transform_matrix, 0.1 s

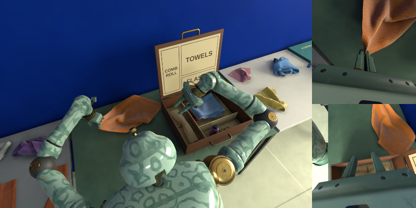R 473 -249 221, 11 67 -74, 99 0 14, 40. L 623 166 117, 11 -10 -99, -68 -73 0, 4. Base. Camera -30 48 924, 62 -22 -75, -38 -92 -5
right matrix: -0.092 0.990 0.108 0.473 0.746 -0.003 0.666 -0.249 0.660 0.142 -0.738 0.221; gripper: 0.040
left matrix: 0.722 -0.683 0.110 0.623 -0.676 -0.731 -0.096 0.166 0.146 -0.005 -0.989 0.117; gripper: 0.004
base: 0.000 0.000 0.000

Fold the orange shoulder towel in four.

right matrix: -0.091 0.990 0.108 0.473 0.747 -0.004 0.665 -0.249 0.658 0.141 -0.739 0.221
left matrix: 0.655 -0.744 0.134 0.610 -0.735 -0.668 -0.116 0.178 0.176 -0.023 -0.984 0.149; gripper: 0.003
